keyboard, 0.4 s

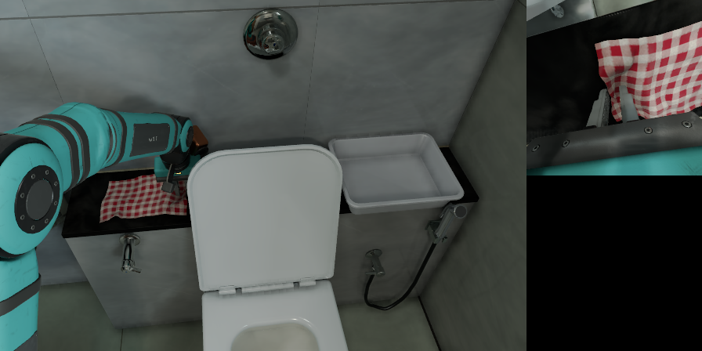R -197 869 752, -1 99 11, -99 0 -12, 18. Camera 1464, 1 73 68, 100 -2 0

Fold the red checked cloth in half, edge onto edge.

> a5 r29 s3
